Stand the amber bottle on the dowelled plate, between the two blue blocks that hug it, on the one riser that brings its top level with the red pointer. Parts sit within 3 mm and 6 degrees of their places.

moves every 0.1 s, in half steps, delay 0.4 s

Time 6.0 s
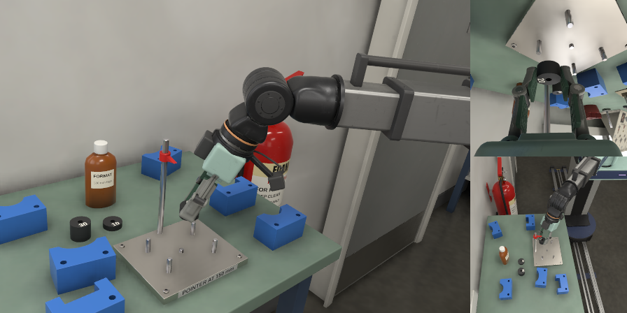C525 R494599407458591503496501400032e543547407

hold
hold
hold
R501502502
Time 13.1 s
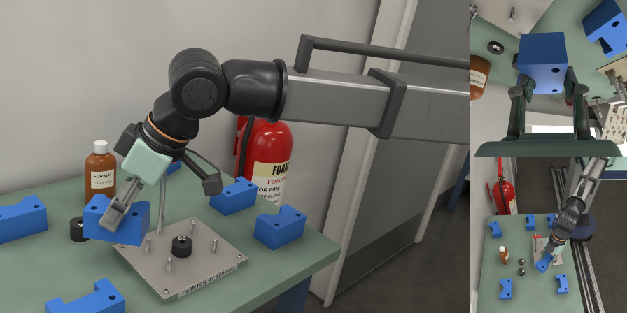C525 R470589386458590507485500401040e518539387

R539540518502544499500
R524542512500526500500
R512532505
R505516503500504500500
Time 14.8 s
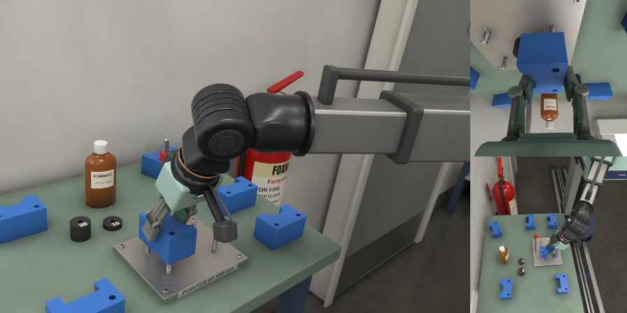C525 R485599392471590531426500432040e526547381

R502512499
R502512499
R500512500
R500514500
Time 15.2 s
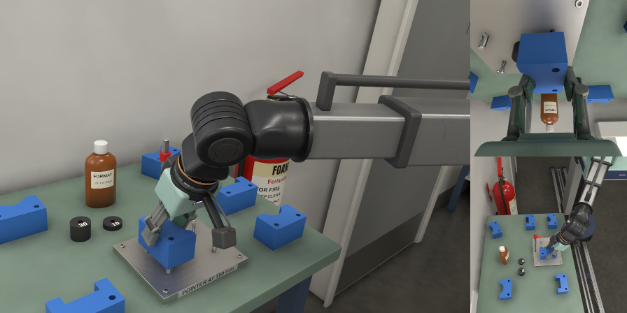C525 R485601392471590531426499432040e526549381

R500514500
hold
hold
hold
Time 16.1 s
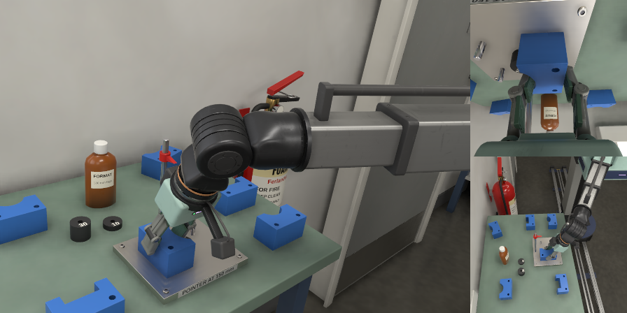C525 R485605392470590531426499432040e526553381

hold
hold
hold
R500480500
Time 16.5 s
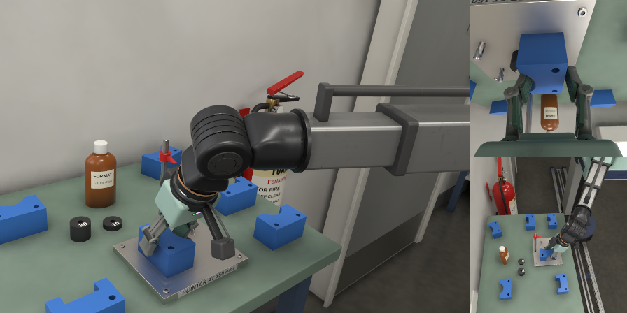C525 R485606393470590531426499432048e526553381

R502462499
R506450507
R513454517500498500507
R530464545500496500500
R549472573500494500526
R561486601500488500500
R560496618500484500527
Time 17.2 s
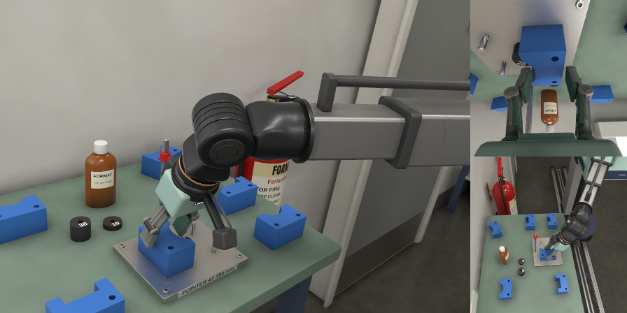C525 R486600393470590531426499432048e527549381

R545506629500480500500
R522512635502478499511
R493514636502478499500
R467512635501478498500
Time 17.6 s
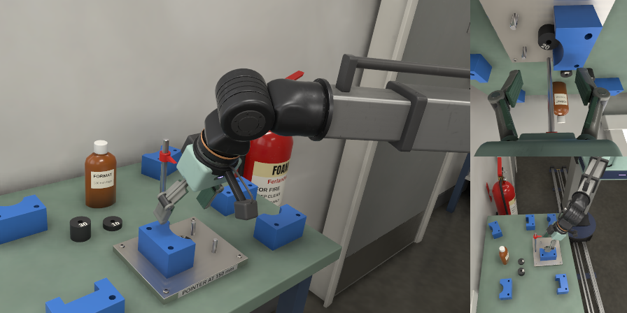C525 R492595403469590530429499430075e535544391

R450508632499478498500
R441504630500478500500
R437504630500480500500
R436504628502482499500
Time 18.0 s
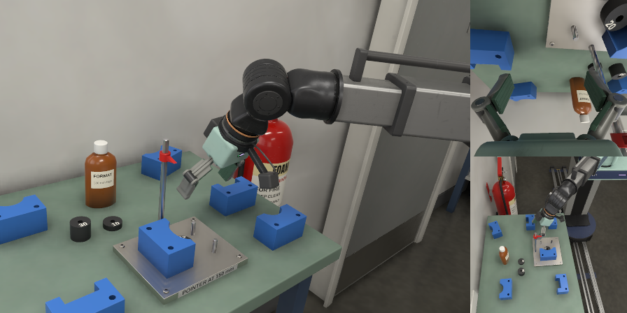C525 R498597426466590526438499421096e542545413

R436504621502488499500
R440506614500492500500
R450510592
R462512570
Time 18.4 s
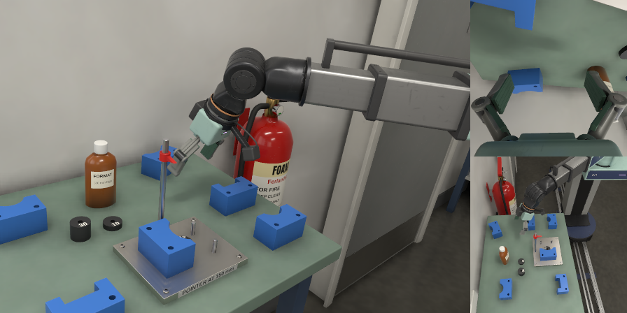C525 R488598449463591521449499414096e534546435

R479510540
hold
hold
hold
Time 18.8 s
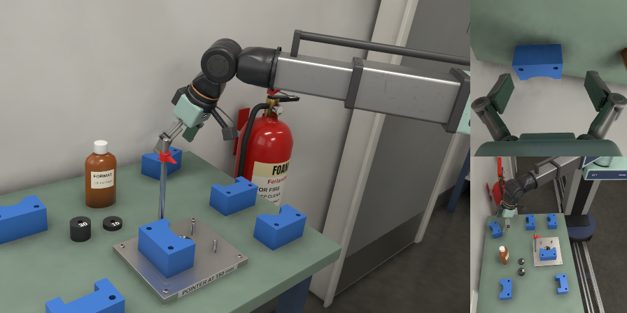C525 R477599469463591518455500411096e523547453

R494516502502500501500
R489532503
R485548507
R485552507
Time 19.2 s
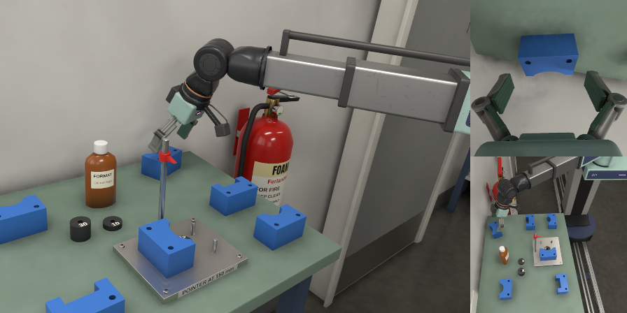C525 R475600474463591518455500411096e520548458

R490548507
R491538505
R495524504
hold
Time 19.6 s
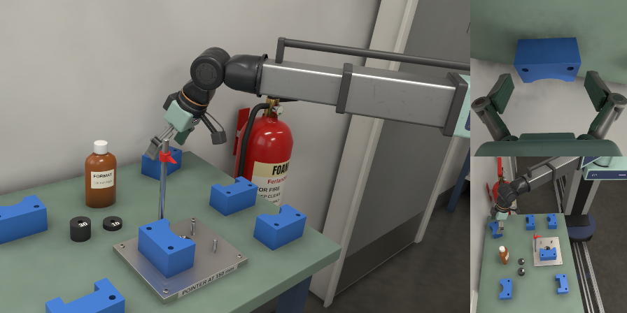C525 R473606475462590519455500411096e519552458

hold
R500500500
hold
R500500500500500500475
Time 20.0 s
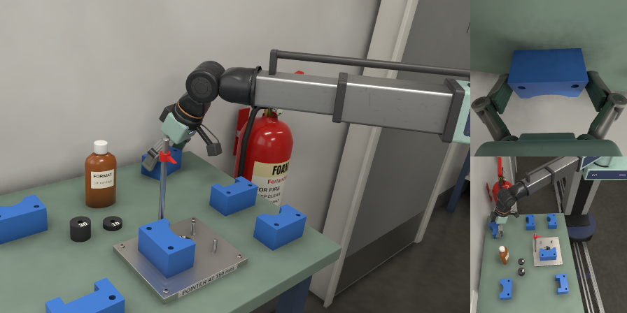C525 R471612476462590519455500411096e517558459

hold
hold
hold
hold
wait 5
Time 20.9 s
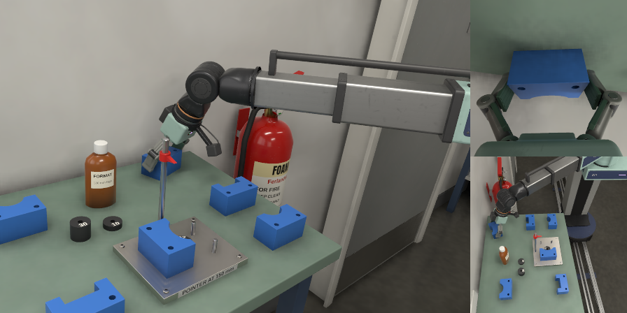C525 R471612476462590519455500411084e517559459

R503478495
R506454486500498500500
R518430457500488500500
R532424426500474500500
R544434401500458500500
R549450391500444500500
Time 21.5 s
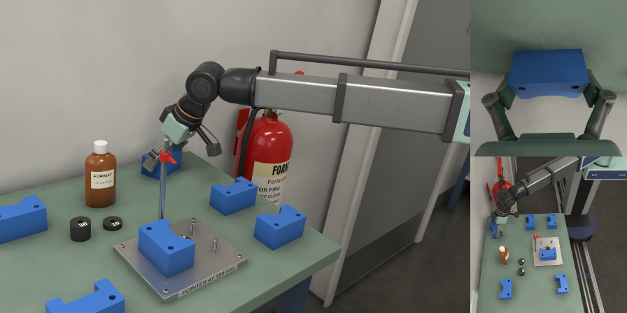C525 R471612476462590519455500411084e517558459

R552464386500436500500
R552472386500434500500
R553476386500432500500
R554478388500432500500
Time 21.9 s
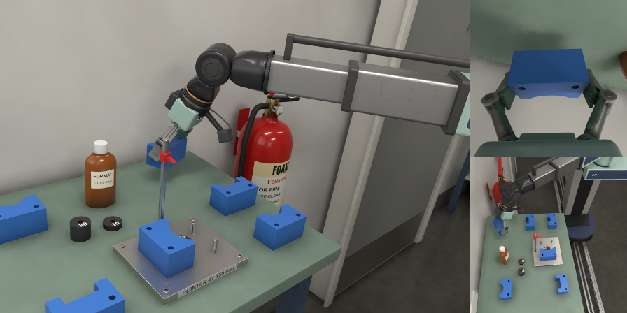C525 R476600465460590515467500406084e523548452

R554480388498432501500
R551484385498432499500
R546492382498432499500
R539504380499436498500
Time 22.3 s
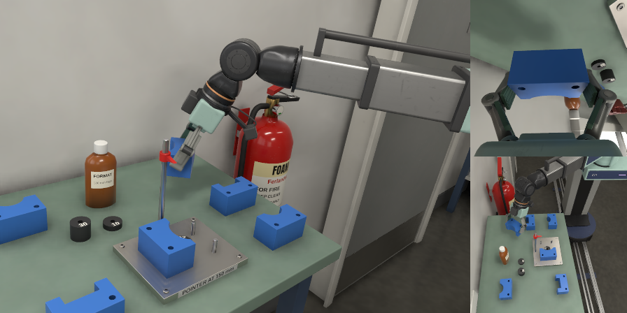C525 R485594445457590499505501400084e534543442

R528520383500448500500
R514536393500462500500
R504544422498478501500
R498544451
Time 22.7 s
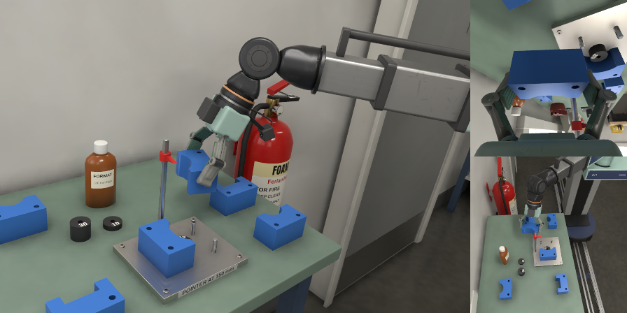C525 R494591425462591482544501410084e541541433

R499530477500496500500
hold
hold
hold
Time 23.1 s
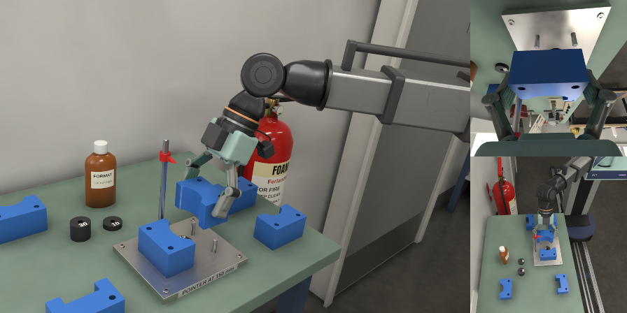C525 R498597407468591473566501425084e541545422

hold
R499502502498500499500
R501508504
R501512504
R501514502
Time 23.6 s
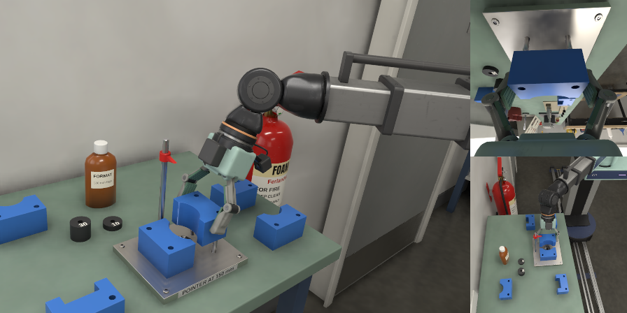C525 R497600404468591472567501426084e541548420

R500512500
R500514500
R500514500
R500514500
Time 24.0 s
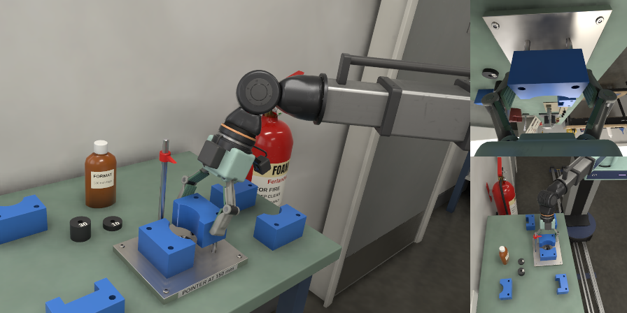C525 R497602404469590471567500426084e540549421

R500512500
R500512500
R500514500
R500514500
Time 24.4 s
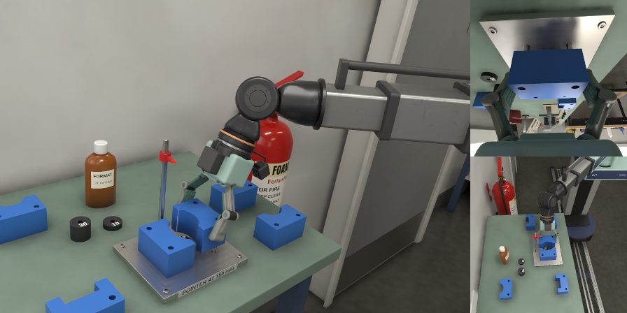C525 R497605404469590471567499426084e540552421

R500514500
R501512502
R501508502
hold
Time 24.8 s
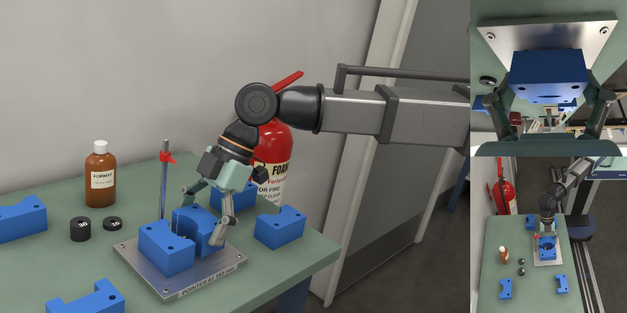C525 R497607404469590471567500426084e540554420

hold
R500500500
hold
R500500500500500500512
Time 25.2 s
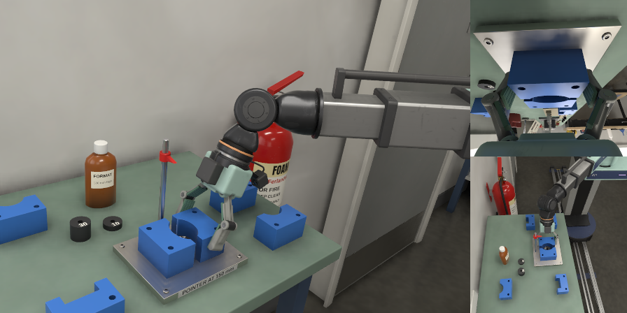C525 R497609404469590471567500426084e540556421

hold
hold
hold
hold
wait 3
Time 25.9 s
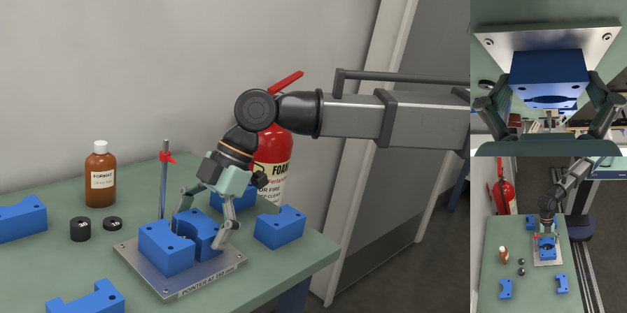C525 R497609404469590471567500426096e540556421

R504480505
R506458513500500500496
R500438527
R485432542500500500474
R460430568500502500500
R435426597500504500477
R420438597500510500500
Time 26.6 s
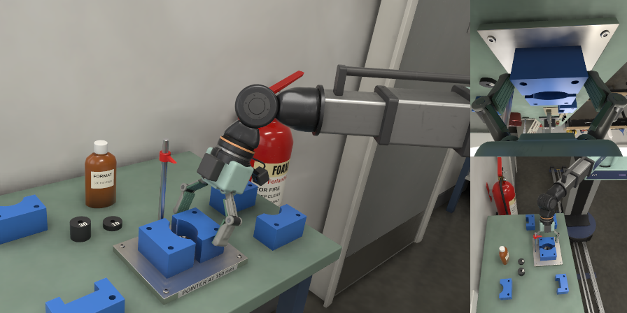C525 R498605406469590471567500426092e541551422

R414446588500516500500
R403450573500522500500
R389448560501526502500
R378448551501526502500
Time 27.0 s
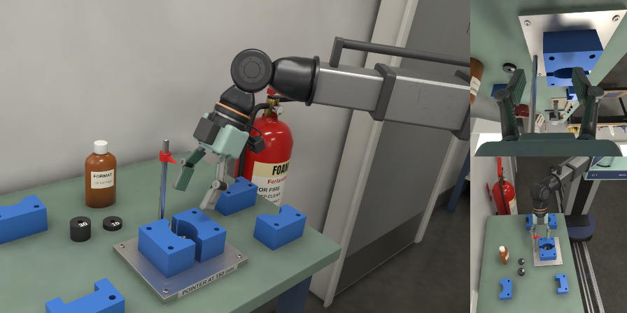C525 R493594416468590471567500425060e536543430

R376452546501524502500
R392462537500518500500
R415476523
R450490513
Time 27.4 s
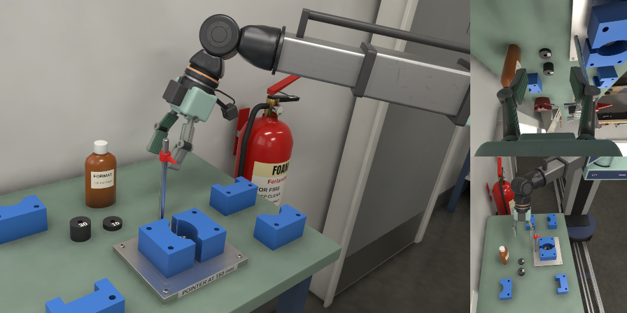C525 R473583430465590476556500417060e516533441

R476496505501502502500
hold
R500500500
hold
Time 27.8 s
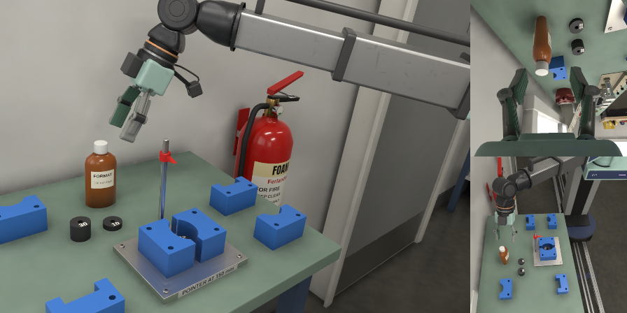C525 R457578436463590479548499412060e503529444

R500504500
R498518499
R493536496
R486556494
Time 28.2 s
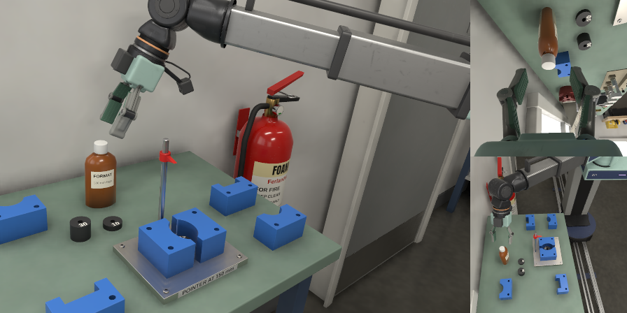C525 R454577436462590480547500412060e500528445

R483564493
R483568493
R485566492
R485556492
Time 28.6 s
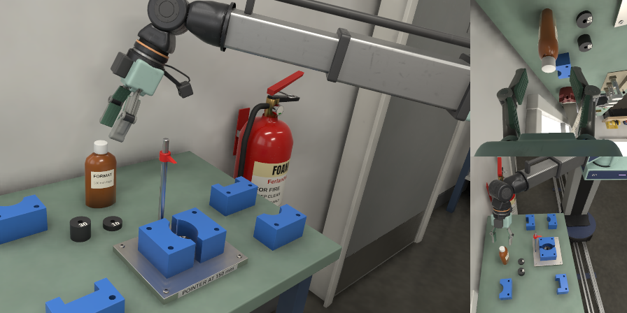C525 R453580436462590480547500412060e500531444

R489546493
R493528496
hold
hold
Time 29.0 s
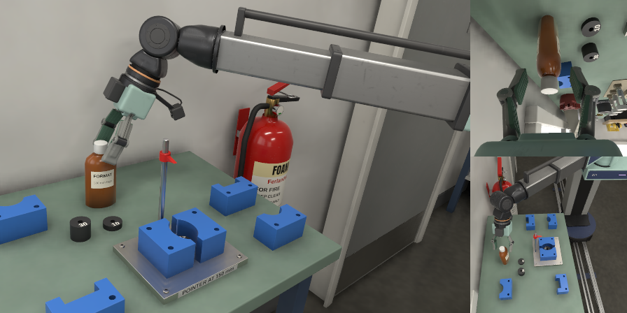C525 R451591435462590480547500412060e497541443

hold
R501500502500500500465
hold
hold
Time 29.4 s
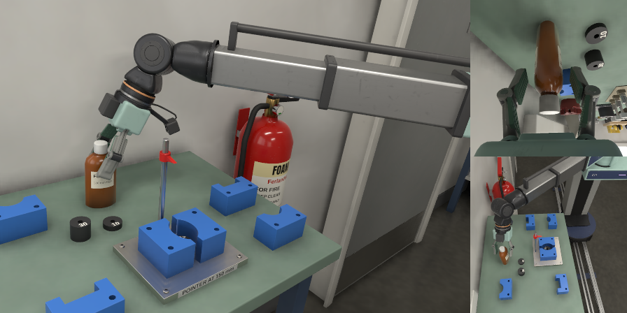C525 R449597434462590480547500412061e496546442

hold
hold
hold
hold
hold
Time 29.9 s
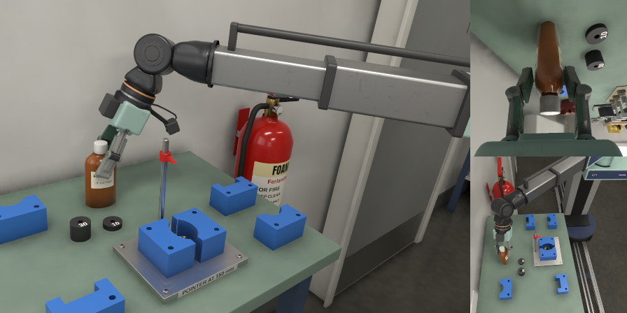C525 R449597434462590480547500412038e496546443

R501478498
R505456490500502500500
R516428470500512500500
R526414448500526500500
R535416429500542500500
R541428421500554500500
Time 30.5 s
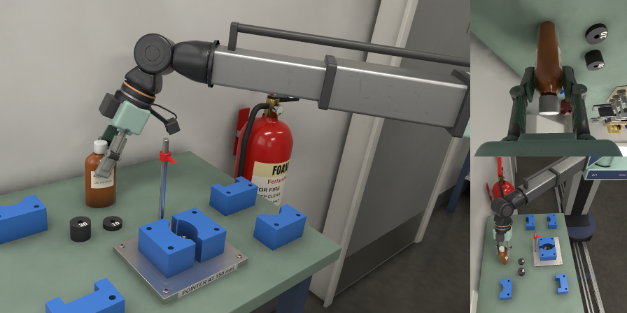C525 R449597434462590480547500412037e496545443

R544440418500562500500
R544448418500566500500
R549454419500568500500
R553460419500570500500
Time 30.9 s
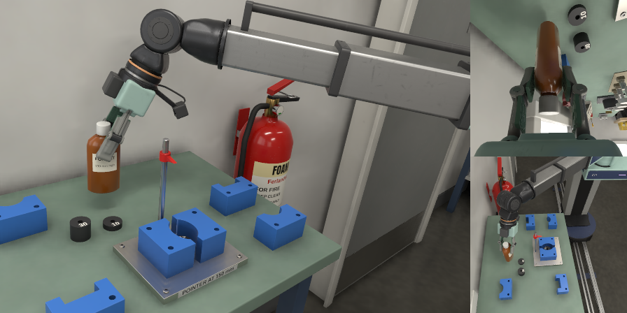C525 R453584427460590485535500406037e501534434

R562466421500570500500
R567474424500568500500
R577484431500568500500
R585496443500568500500
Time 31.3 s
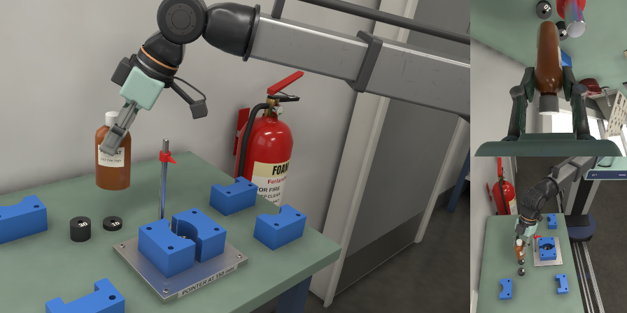C525 R461574413457590501498500400037e510526413

R592514464500562500500
R590530488500554500500
R576542509500538500500
R557544523500524500500
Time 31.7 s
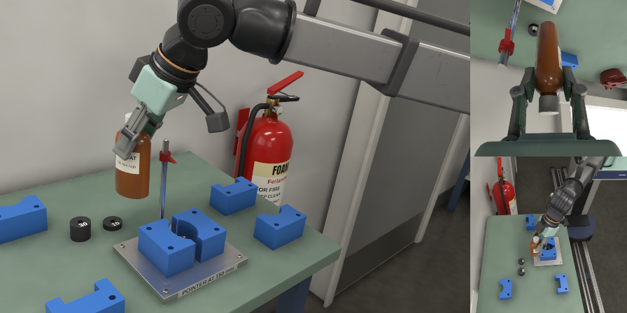C525 R472569399461590518458500409037e519521393

R535544521500512500500
R520538517500506500500
R509526508
hold
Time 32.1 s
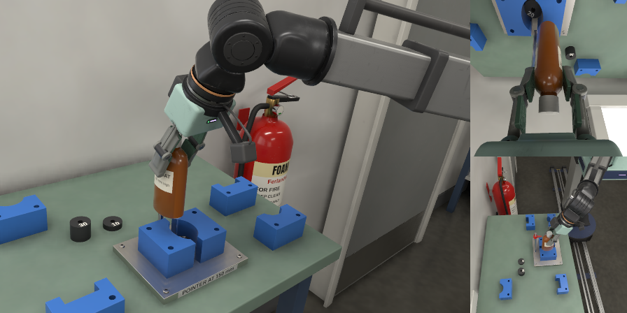C525 R487573396469590530430500428037e529525384

hold
hold
R500500500
R500504500
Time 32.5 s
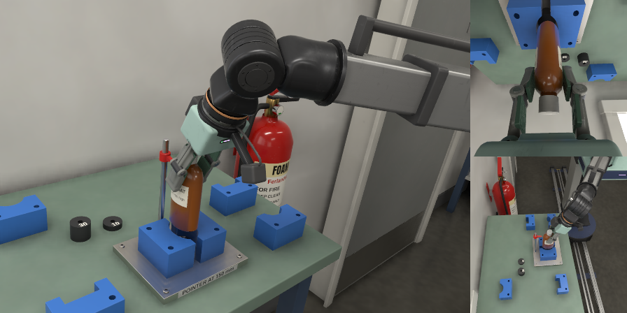C525 R492580399471590532426500432037e533532386

R501508502502502499500
R501512502
R500512500
R500514500
R500512500
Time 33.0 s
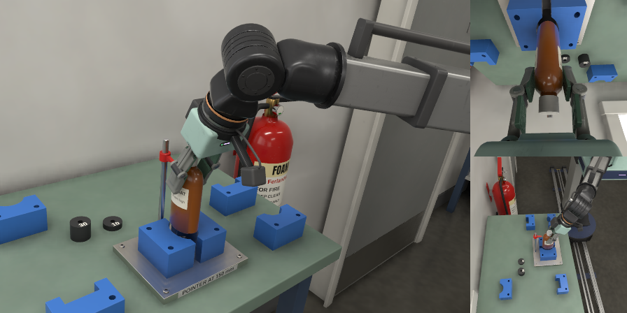C525 R492581399471590532426500432037e533532386

R500514500
R500512500
R500514500
R500512500
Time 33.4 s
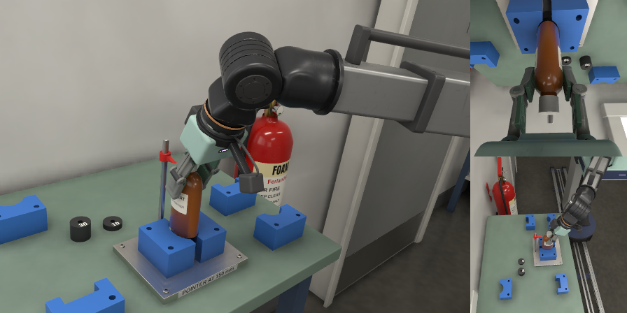C525 R492584399471590533426501433037e533534386

R500514500
R500514500
R502514499
R502512499
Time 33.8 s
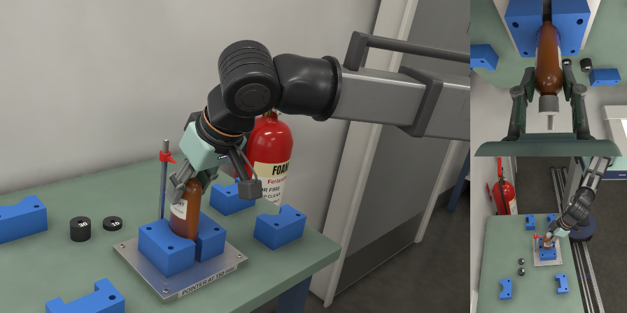C525 R492586399471590533426501433037e533536386

hold
hold
hold
R500502500500500500511
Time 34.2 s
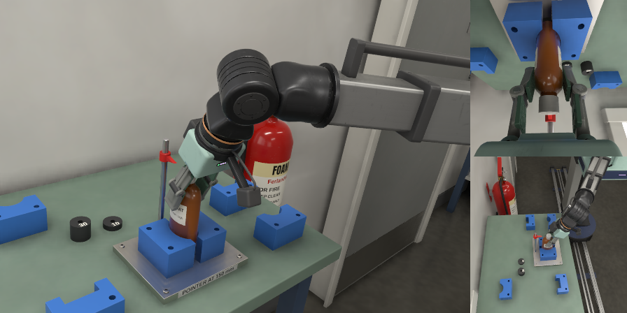C525 R492589399471590533426501433037e533538386

hold
hold
hold
hold
hold
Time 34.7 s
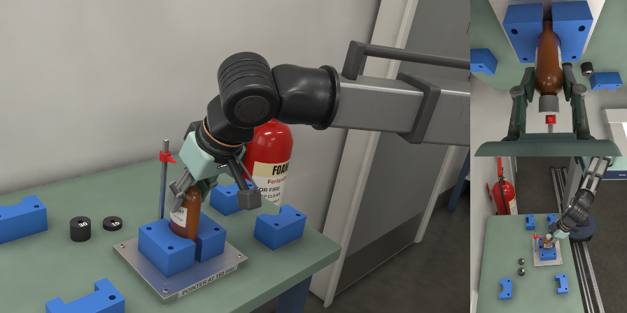C525 R492589399471590533426501433037e533539386

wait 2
R505474494
R509448489
R520418477
R528406467500500500520
R540406453
R547416446
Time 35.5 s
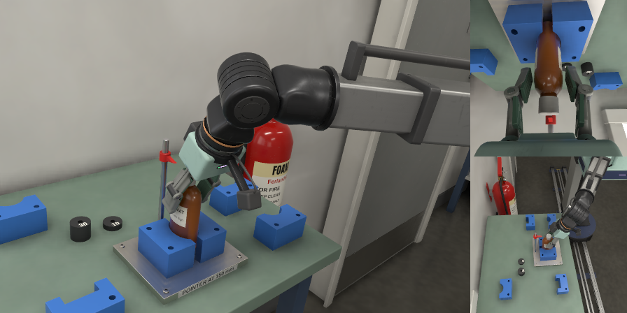C525 R492589399471590533426501433048e533539386

R547434446
R539452455
R525472472
hold
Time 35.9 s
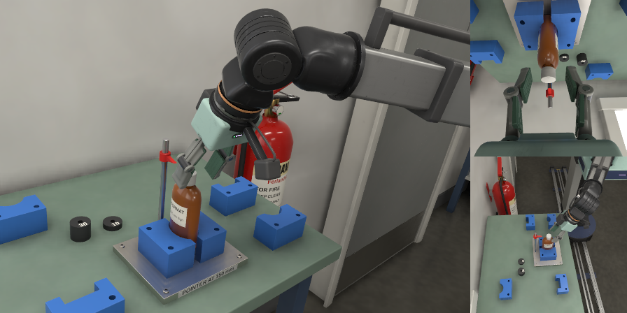C525 R497573394471590533426501433054e537526381

R503498497
hold
hold
hold
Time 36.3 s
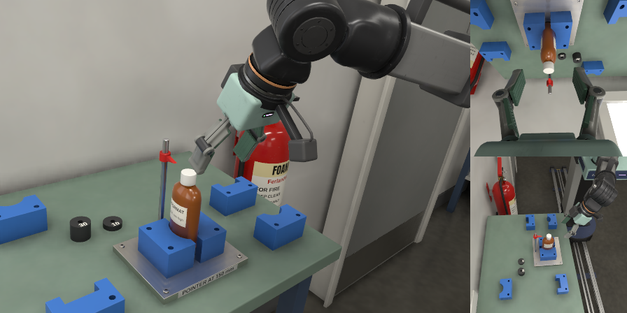C525 R504564386471590533426501433068e543518375

hold
hold
hold
hold
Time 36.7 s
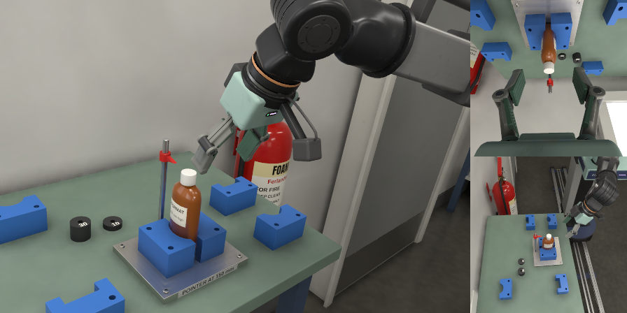C525 R504564385471590533426501433068e544517374

hold
hold
hold
hold
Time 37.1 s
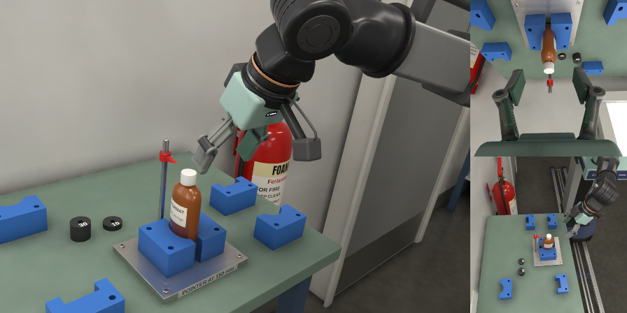C525 R504564385471590533426501433068e544517374

done
